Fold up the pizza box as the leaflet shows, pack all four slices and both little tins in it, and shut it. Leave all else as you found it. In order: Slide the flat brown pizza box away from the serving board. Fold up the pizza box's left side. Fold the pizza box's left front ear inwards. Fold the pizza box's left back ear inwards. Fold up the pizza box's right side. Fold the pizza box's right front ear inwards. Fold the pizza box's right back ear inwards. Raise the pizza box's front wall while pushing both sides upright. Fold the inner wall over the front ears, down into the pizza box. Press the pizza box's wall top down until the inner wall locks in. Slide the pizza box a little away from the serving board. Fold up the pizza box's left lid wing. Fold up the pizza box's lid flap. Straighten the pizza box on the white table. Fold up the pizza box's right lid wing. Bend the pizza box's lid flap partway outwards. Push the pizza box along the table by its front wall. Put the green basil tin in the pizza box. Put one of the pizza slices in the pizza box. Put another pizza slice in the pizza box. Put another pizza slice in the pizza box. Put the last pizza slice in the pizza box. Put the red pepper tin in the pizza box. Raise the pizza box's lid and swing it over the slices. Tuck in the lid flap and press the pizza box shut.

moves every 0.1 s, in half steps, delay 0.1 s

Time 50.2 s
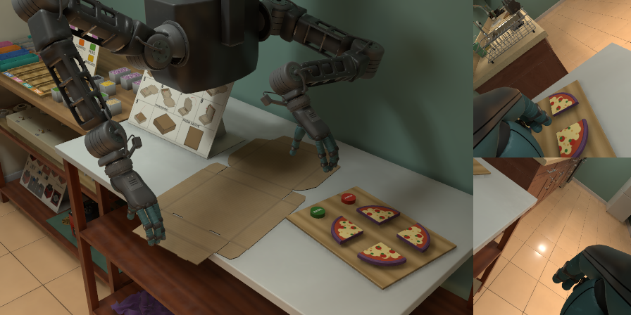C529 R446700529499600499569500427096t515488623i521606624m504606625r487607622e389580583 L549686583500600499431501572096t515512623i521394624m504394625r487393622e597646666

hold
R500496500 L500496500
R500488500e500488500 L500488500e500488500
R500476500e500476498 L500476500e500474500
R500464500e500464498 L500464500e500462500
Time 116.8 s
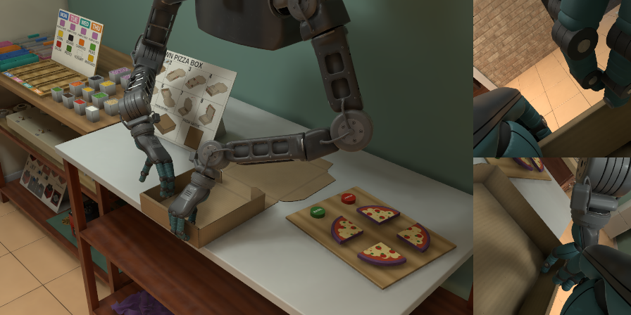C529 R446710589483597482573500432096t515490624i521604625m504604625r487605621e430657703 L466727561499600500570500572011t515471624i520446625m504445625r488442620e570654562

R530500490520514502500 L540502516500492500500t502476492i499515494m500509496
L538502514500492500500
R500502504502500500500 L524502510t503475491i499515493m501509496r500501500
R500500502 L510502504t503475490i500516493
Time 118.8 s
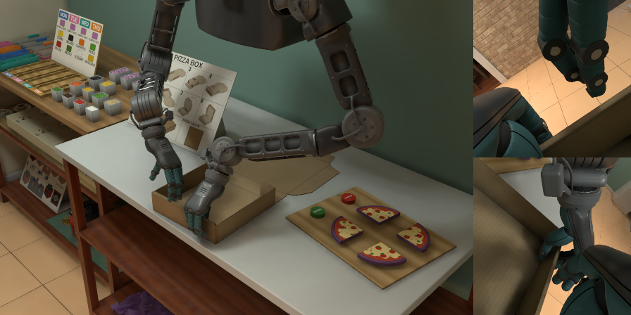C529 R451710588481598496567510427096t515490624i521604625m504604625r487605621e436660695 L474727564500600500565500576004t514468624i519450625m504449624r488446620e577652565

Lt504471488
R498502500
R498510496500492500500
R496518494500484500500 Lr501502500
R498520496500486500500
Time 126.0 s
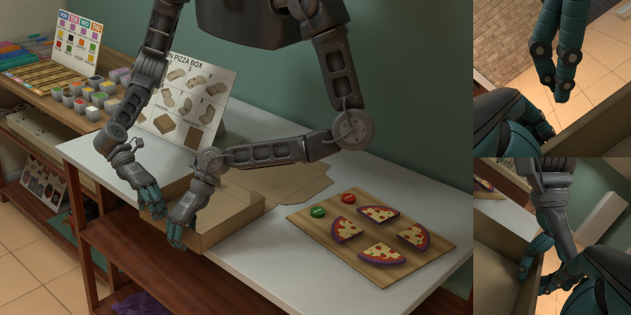C529 R443717570519596478562471427096t515490624i521604625m504604625r487605621e433660681 L464727552500600500572500570025t515473625i521434625m504433625r487433622e569652558

hold
hold
hold
Rt501500500
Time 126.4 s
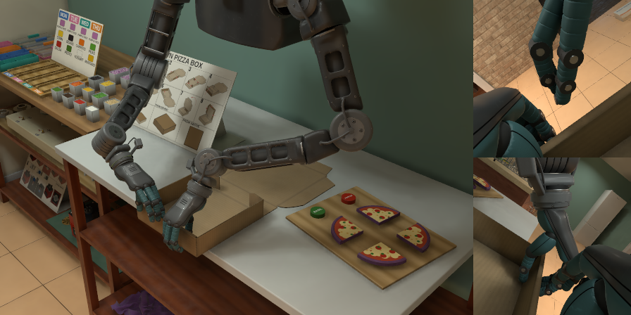C529 R442717569519596478561471426096t514490624i521604625m504604625r487605621e433660681 L463727551500600500572500569025t515473625i521434625m504433625r487433622e568652557

Lt500498499
hold
L500500498
Rt502499500
hold
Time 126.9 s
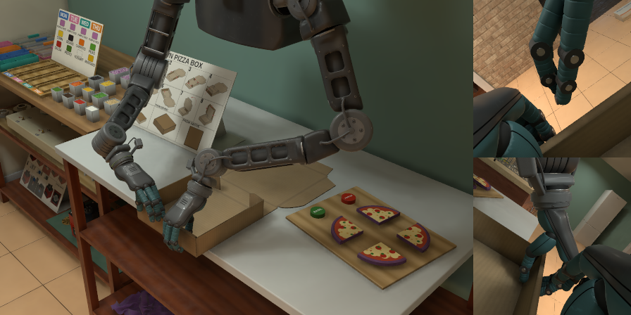C529 R443717569519596478561471426096t514490624i521604625m504604625r487605621e433660681 L463727551500600500572500569024t515473624i521434625m504433625r487433622e568652557

hold
Lt499499500
R500486500 L500486500t499513500i500488500m500488500r500489500
R502458500500498502500 L504462504t499516500
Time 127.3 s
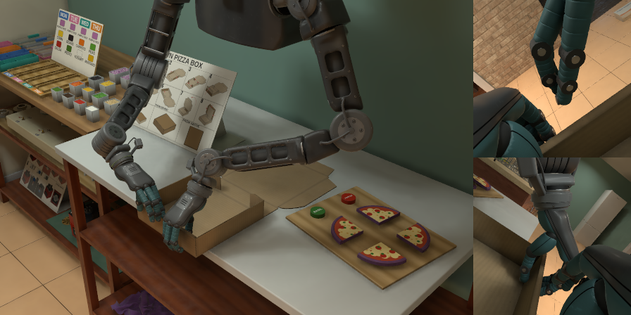C529 R443717569519596478561471426096t515489623i521604625m504604625r487605621e433660681 L463727551500600500572500569025t515473624i521433625m504433625r487433622e568652557

R508452506500490504500t500501500 L506440506500502500500t500513500i500490500r500490500
R522472514502480506500 L508428504500504500500t501504500
R532494518504470508500e492498490 L520436504500512498500
R536502518504466510500 L540456510502524496500
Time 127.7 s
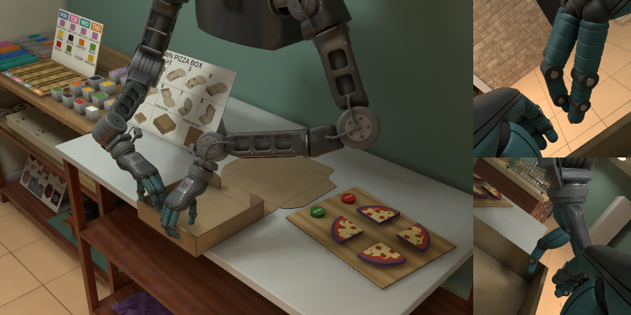C529 R446710571518597481569474433096t516490624i521604625m504604625r487605621e430660682 L464714551500600500574500567050t515486624i521421626m504422625r487421622e571649554

R538504520504464510500 L554472514504534494500t500499500
R538504522504466510500 L560478516504538494500
R536506522506466510500 L558478516504538496500
R536506522506464510500 L560478516504538496500
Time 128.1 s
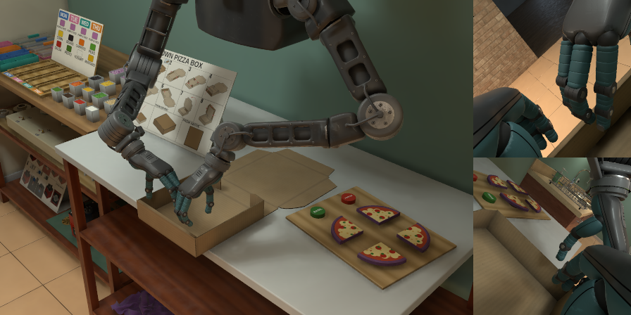C529 R453711576514598487586481452096t516490623i521604625m504604625r487605621e429659679 L476708554504600501588496547049t515485624i521421626m504422625r487421622e581639546

R532510516504464510500 L560480520502538494500
R530518510504466510500 L560484526502538494500
R524526506504466510500 L560490540502538494500
R518532500506464510500 L564496554502538494500
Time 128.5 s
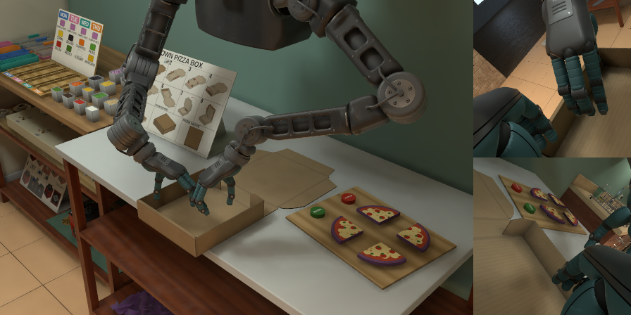C529 R460714579509599494596490476096t516490623i521604625m504604625r487605621e427658673 L489704560508600501598492520049t515485624i521421626m504422625r487421622e590624540

R514538498506464510500 L564502568502538496500
R514542494504466510500 L566508580500536496500
R512548496504470508500 L570510588500536496500
R508558496504476508500 L570512592500536494500
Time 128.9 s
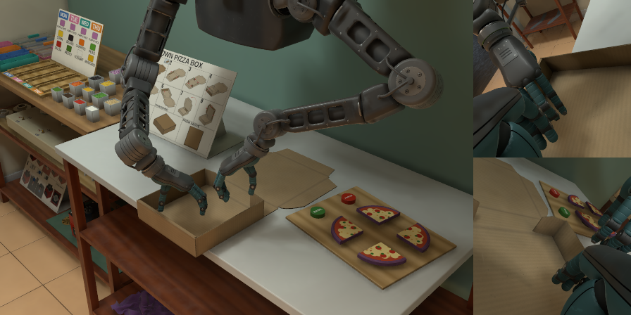C529 R463722579503600499600497501096t516490623i521604625m504604625r487605621e428656663 L503705575511599498599489493049t515485624i521421626m504422625r487421622e596616539

R506556496502484506500 L568512590500536494500e510494506
R504544498 L568510590500536494500
R500526500 L560512590500536494500
R498520504 L552514594498534492500
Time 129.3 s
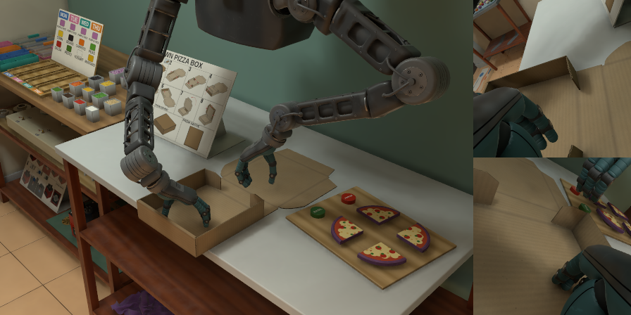C529 R463731578501600500599499511096t516490623i521604625m506605624r487605621e432654655 L517707594514599494593485467049t515485624i521421626m504422625r487421622e599614541

Rm498499502 L536516596496530490500
Rt499500500m497499502 L518520596494528488500
Rt499500500 L498524600492526486500
L482526602488524482500
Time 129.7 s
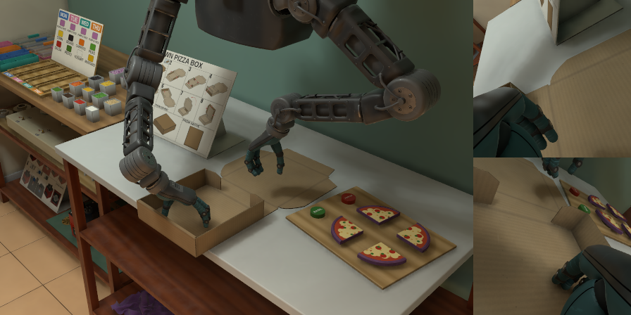C529 R463731578502600500599498511096t516490623i521604625m506605624r487605621e432654654 L523711614519597486582476448049t515485624i521421626m504422625r487421622e598626548

Rt499500500m496499503 L470528604486522480500
L462528606486520480500
L456526604486518482500
Rm496499502 L450524600488516486500e408572600
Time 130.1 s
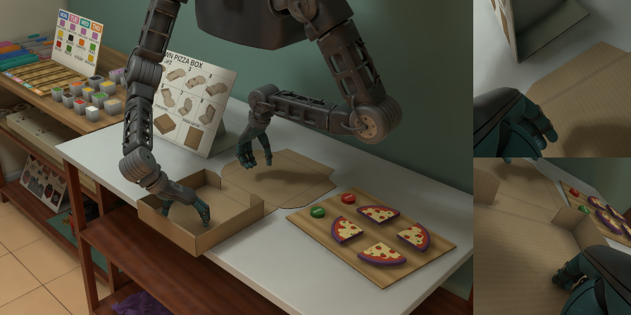C529 R463731578502600500599498512096t515490623i521604625m505605625r487605621e432655654 L517717636530592473569460439049t515485624i521421626m504422625r487421622e585649568

Rt499500499 L442520594492512490500
L432516586
Rm496499502 L436518576500502498500
Rt500502500 L448526560
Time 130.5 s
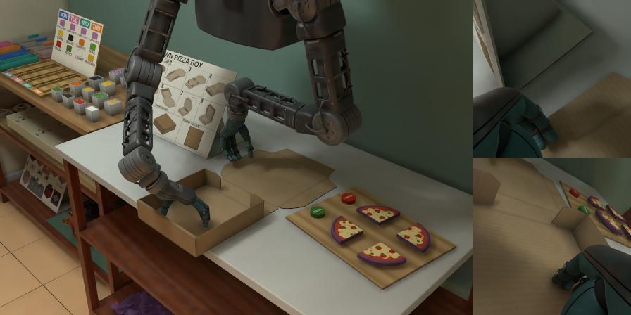C529 R463731578503600500599497512096t515489622i521604625m504605625r487605621e432655654 L503721655533588466561452437049t515485624i521421626m504421625r487421622e566662589

Rt500504501 L466524538
Rt500505501 L486512516
Rm496498502
hold
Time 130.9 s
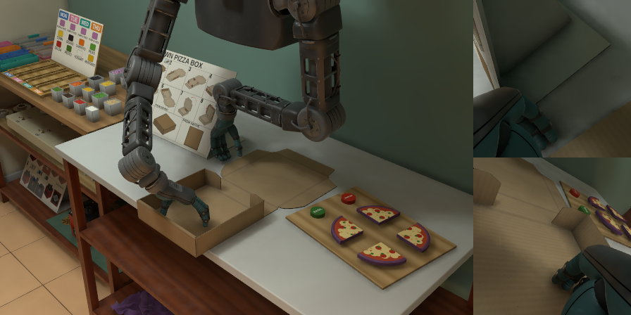C529 R463731578503600500599498512096t515490623i521604625m504606625r487605621e431655654 L497725662533588465561452437049t515485624i521421626m504421625r487421622e557664598

Rt500504501m496497502
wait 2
Rm496496502 L504500498
L506500498
Rt501504501
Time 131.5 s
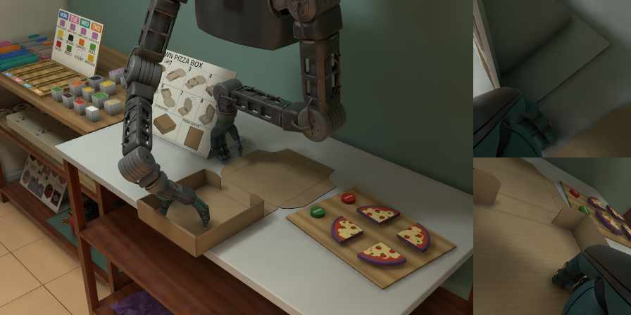C529 R463731578503600500599497512096t515490623i521604625m504606625r487605621e431655654 L497725662533588466561452437049t515485624i521421626m504421625r487421622e557664597

hold
hold
Rm496495501
hold
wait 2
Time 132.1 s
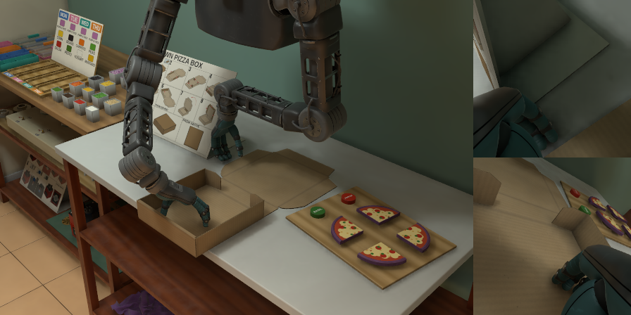C529 R463731578502600500599498512096t515490623i521604625m504605625r487605621e431655654 L498725662533588466561452437049t515485624i521421626m504421625r487421622e558663597

Rm496495502
hold
hold
Rt501504501m496495503
hold
hold
hold
Rm496495502
hold
Rm496494502
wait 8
R498516500510502498500 L502498502
R496512498518502488500
R496512498522504482500 L502498502
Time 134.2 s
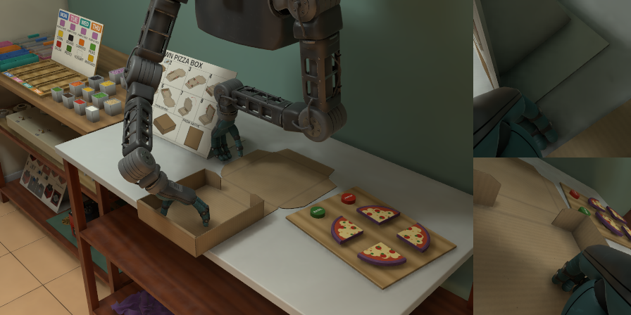C529 R463731578504600502599496512096t515489623i521604625m502603626r487605621e432654653 L498725662533588466561452437049t515485624i521421626m504421625r487421622e558663597

R496510502522504480500 L502498502500500498500
R498512504514502486500t498505501m499498500 L504500500492500492500
L506502496482500484500
R500514510m500499500 L508502496478500478500
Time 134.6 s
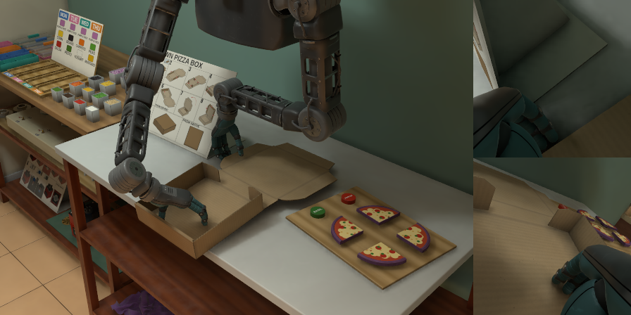C529 R463730577514598514598484510096t517489623i521604625m501602627r487605621e434651644 L498725661535586464560449438049t515485624i521421626m504422625r487421622e557664598

Rt497505501m500500499 L508500492478500478500
Rm501500499 L510500490478500478500
Rt497504501e496498496 L510500492478500480500
R502514510492500506500t496504501m502500500 L506500496486500488500
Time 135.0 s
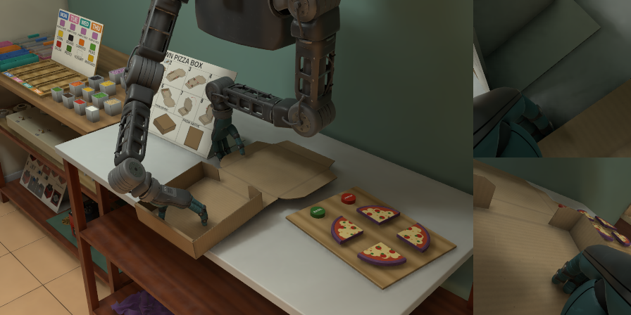C529 R463730577514598514598485510096t517490623i521604625m501602625r487605621e434651644 L500724659548573451551431448049t515485624i521421626m504421625r487421622e550664605

R504512512482500516500m502501500e476516546
R508494514482500518500m503500500
R510474514484498514500
R532468526490490508500t500499500
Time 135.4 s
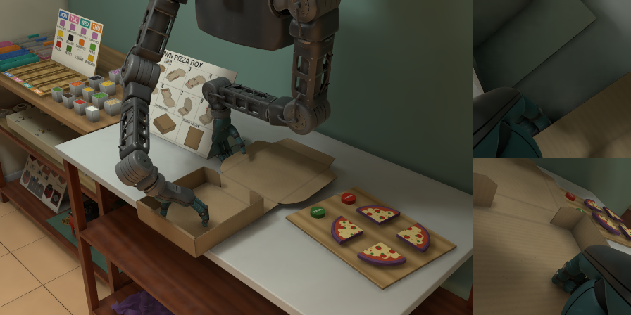C529 R463730578503600505599496511096t514493623i521604625m503603625r487605621e429653652 L501724658552567447547426452049t515485624i521421626m504421625r487421622e548663608

R556476546496482502500t501497500m500501500
R576490560498476500500t502497500
R582498566500474500500
R582500568500472500500t501499500
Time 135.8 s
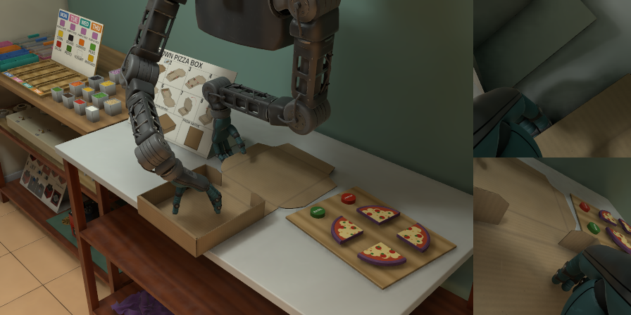C529 R473725586499600500597501523096t514490623i521604625m504604625r487605621e428655660 L501724658552567447547426452049t515485624i521421626m504421625r487421622e548663608

R582500566500472500500 Li500501499
R582502566500472500500
R584502566500472500500
R584502566500472500500
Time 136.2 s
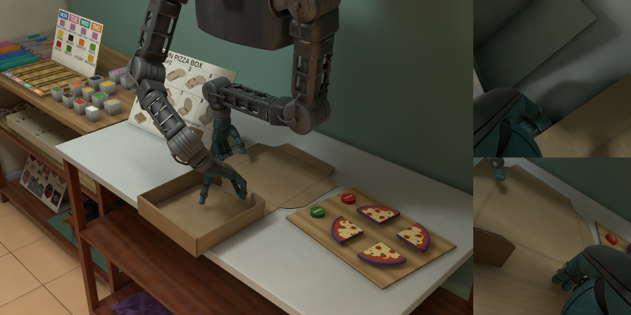C529 R491725601499600499591502542096t515489623i521604625m504604625r487605621e432658664 L501724658552567447547426452049t515485624i521421625m504421625r487421622e548663608

R578504562500472500500
R552520542500482500500
R524538520502492500500 Li501501501
R506542506 L500500500
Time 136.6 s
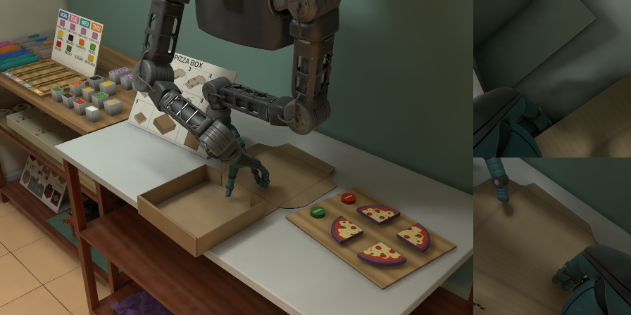C529 R506727613499600499581502558096t515489623i521604625m504604625r487605621e438660666 L501724658552567447547426452049t515485624i521421625m504421625r487421622e548663608

R502536502500498500500
R498530504 Lr500502499
R498524504m498503502 L500496502500500500500i499504500
Rm498503503
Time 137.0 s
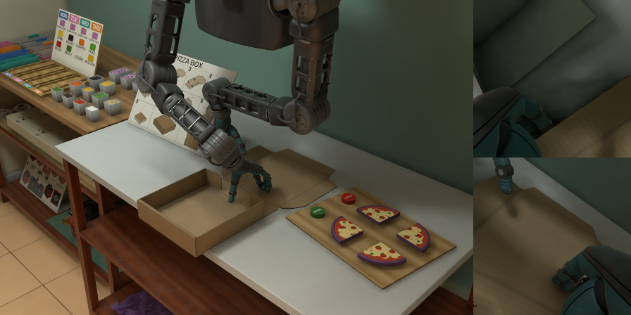C529 R508731613501600500580499560096t515489623i521604625m506602623r487605621e440660665 L501725658552567447546425452051t515485624i522419626m504419626r487418622e548663608

Rm497504503 Lm501503499r501504499
Rt500501500 L500496502502500502500i499505499
Rm497505503 L506496498510500510500m501504499r501505499
Rt500502501m496506503 L512494496520500520500i499505499r500505499
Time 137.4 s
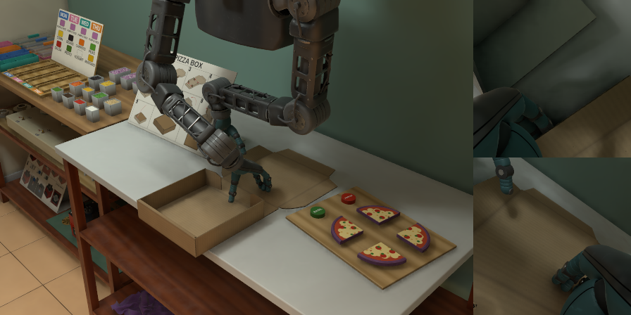C529 R508731614502600500580498560096t515489623i521604625m505602624r487605621e440660665 L501725658552567447547426452051t515485624i521420626m504420626r488419622e548663608

Rt500502501 L516492492526500524500
Rm496506502 L514490490526500526500r500505500
Rt499501500 L514488488526500526500r500505500
Rm496506501 L516490486526500526500i500505499m499504499
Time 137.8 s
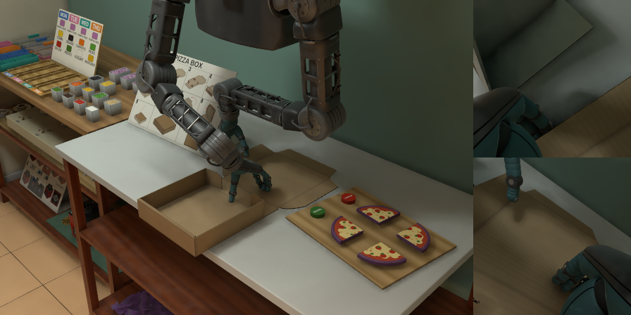C529 R507731613503600501580497560096t516490624i521604625m505603626r487605621e440660665 L503724657540582459557443441050t515485624i521421625m505421625r488420621e559663597

L518490484526500526500r500505499
Rm497506501 L518490480526500524500i500504500
Rt499499500 L520490476524498524500e550472428
L522490474522498522500m500503500
